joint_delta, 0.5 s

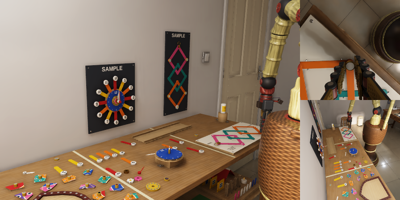R joints 43 22 43 96 0 19 -94, 387 -328 48, 0 0 -100, -78 63 -1, 20. Torso joints 267. Base. Camera -344 1097 527, 77 -60 -21, -62 -79 1

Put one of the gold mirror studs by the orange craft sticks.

R498515505491500491507498 B500500500
